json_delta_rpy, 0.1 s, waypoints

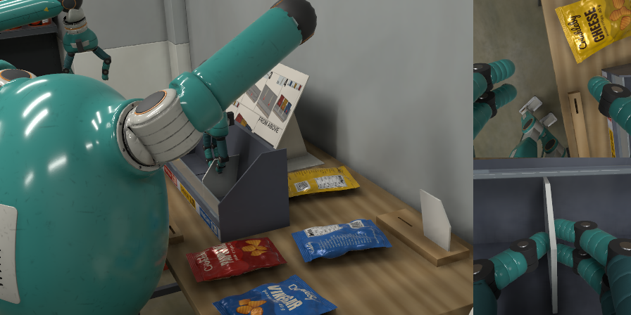R 378 -35 82, 4 7 -100, 47 88 8, 0, tips 0 -9 145, 12 7 146, -12 6 146. L 378 410 255, 24 14 -96, 73 -68 8, 60, tips 0 39 145, 12 -38 147, -12 -38 147. Base. Camera -705 -1018 672, 71 60 -36, 63 -78 -7

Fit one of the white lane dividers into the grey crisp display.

{"right": {"position": {"x": 0.0, "y": -0.2, "z": -1.9}, "rotation": {"roll": -0.1, "pitch": 0.1, "yaw": 0.0}, "grip": 0.05, "thumb": {"thumb_x": 0.0, "thumb_y": -4.9, "thumb_z": 0.3}, "index": {"index_x": 0.0, "index_y": 4.7, "index_z": 0.2}, "middle": {"middle_x": 0.0, "middle_y": 4.8, "middle_z": 0.3}}, "left": {"position": {"x": 0.2, "y": 0.1, "z": 0.4}, "rotation": {"roll": 0.0, "pitch": 0.1, "yaw": -0.3}, "grip": 0.48, "thumb": {"thumb_x": 0.0, "thumb_y": 0.2, "thumb_z": 0.0}, "index": {"index_x": 0.0, "index_y": -0.3, "index_z": 0.0}, "middle": {"middle_x": 0.0, "middle_y": -0.4, "middle_z": 0.0}}, "base": {"forward": 0.4, "left": 0.0, "turn_left": 0.0}}
